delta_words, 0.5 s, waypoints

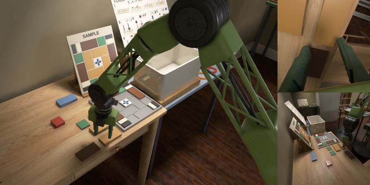R -68 842 780, 0 100 0, 97 0 -23, 50. Base. Camera 890, 6 61 79, 100 -10 0

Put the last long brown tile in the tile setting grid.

R left 53 down 19 near 56 cw 32 B500500500
